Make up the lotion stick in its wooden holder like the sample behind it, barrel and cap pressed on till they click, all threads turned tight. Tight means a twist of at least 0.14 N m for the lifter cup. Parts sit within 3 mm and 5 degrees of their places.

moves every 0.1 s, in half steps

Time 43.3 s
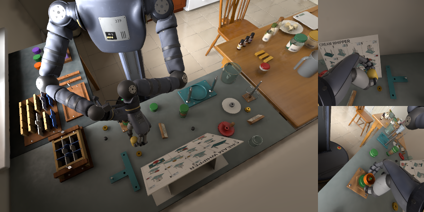C559 R445708353500600499581501559041t515519624i524575625m506575625r490540566l478539559e358654376 L470664306471591469427500568024t515475624i524437626m506435625r490457556l478458551e520661384

R502500500502390500500
R502500500502390500500
R502498500500392500500
R502498500500424502500
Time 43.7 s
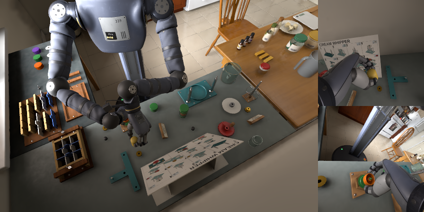C559 R446708353501600500514500599041t515519624i524575625m506575625r490540566l478539559e377649366 L470664306471591469427500568024t515475624i524437626m506435625r490457556l478458551e520661384

R500500500500468502500
hold
hold
Rt500501500i500499500m500499500
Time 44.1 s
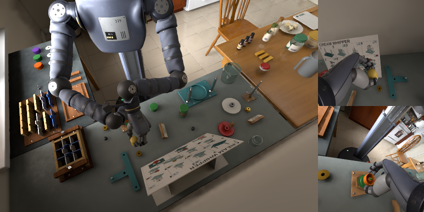C559 R445708353501600500507500600041t515519624i524575625m506575625r490540566l478539559e381648365 L470664306471591469427500568024t515475624i524437626m506435625r490457556l478458551e520661384

R502500502500502500500t500505500i500495500m500495500
R502500502500504500500
R500500500500504500500t500504500i500496500m500495500
R498500500500508500500t500499500i500495500m499500500
